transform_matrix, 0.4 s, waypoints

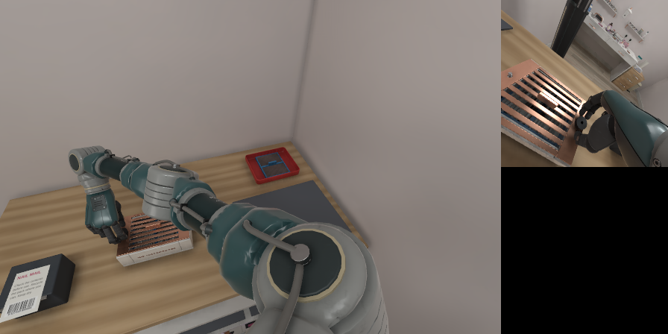R 589 -241 84, -1 0 -100, -70 72 0, 31, tips 15 24 124, 24 70 125, 6 70 125, -10 41 66, -22 39 59. Base. Head -64 44. Camera 91 -78 692, 31 -65 -69, -90 -43 0
matrix: -0.718 -0.696 -0.008 0.589 -0.696 0.718 -0.004 -0.241 0.009 0.002 -1.000 0.084; gripper: 0.031; thumb: 0.015 0.024 0.124; index: 0.024 0.070 0.125; middle: 0.006 0.070 0.125; ring: -0.010 0.041 0.066; little: -0.022 0.039 0.059
base: 0.000 0.000 0.000
head: -1.125 0.764

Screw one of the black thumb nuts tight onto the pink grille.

matrix: -0.741 -0.671 -0.010 0.587 -0.671 0.741 -0.003 -0.242 0.009 0.005 -1.000 0.084; gripper: 0.020; thumb: 0.015 0.029 0.124; index: 0.024 0.064 0.125; middle: 0.006 0.064 0.125; ring: -0.010 0.040 0.066; little: -0.021 0.039 0.059
